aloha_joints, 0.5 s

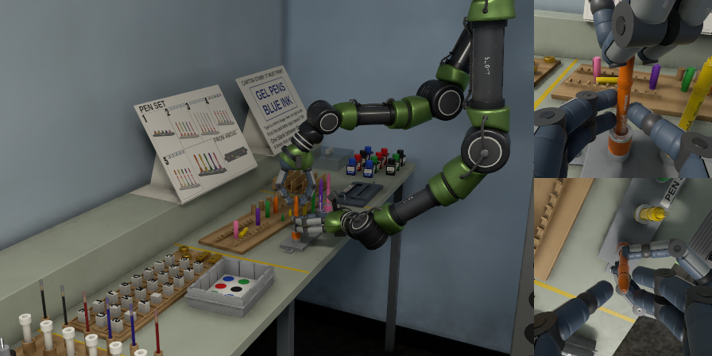R joints -44 22 71 -10 -53 -164, 513 175 990, 0 0 -100, -85 -52 0, 17, tips 0 -18 146, 12 17 147, -12 16 147. L joints 5 -12 66 -66 51 144, 508 168 925, 99 -1 -17, 0 -100 0, 7, tips 0 12 145, 12 -12 147, -12 -12 146. Torso joints 831. Base. Camera -114 1621 1545, 42 -85 -30, -90 -44 0
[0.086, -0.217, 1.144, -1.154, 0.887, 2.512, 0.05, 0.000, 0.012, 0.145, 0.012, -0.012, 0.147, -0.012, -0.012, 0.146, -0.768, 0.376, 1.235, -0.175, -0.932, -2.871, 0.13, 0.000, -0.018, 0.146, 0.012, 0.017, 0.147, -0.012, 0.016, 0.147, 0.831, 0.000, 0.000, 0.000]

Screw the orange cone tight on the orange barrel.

[0.087, -0.217, 1.144, -1.155, 0.887, 2.511, 0.00, 0.000, 0.007, 0.144, 0.012, -0.008, 0.145, -0.012, -0.011, 0.146, -0.767, 0.371, 1.240, -0.175, -0.933, -2.871, 0.00, 0.000, -0.010, 0.146, 0.012, 0.008, 0.147, -0.012, 0.007, 0.147, 0.831, 0.000, 0.000, 0.000]
